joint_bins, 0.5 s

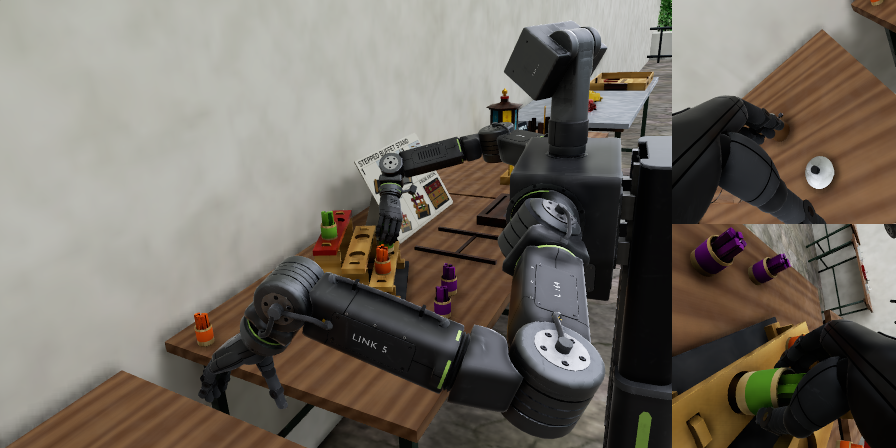R joints 84 60 -96 81 131 -74 -122, 512 -271 125, 30 21 -93, -59 81 0, 34, tips 13 15 104, 18 61 105, 3 61 105, -10 55 102, -24 55 92. L joints 121 106 -103 101 88 -71 -4, 400 550 251, 0 0 -100, -100 0 0, 81, tips 13 10 103, 18 -89 104, 3 -90 105, -11 -90 102, -24 -88 86. Torso joints 734. Base. Camera -9 1044 728, 43 -83 -36, -90 -42 -9

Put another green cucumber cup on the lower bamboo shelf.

121 125 128 123 127 131 124 59 128 128 128 128 128 128 128 128 128 128 128 128 128 128 128 128 128 128 128 128 128 128 255 128 128 128 128 128 128 128 128 128 128 128 128 128 128 128 128 128 128 128
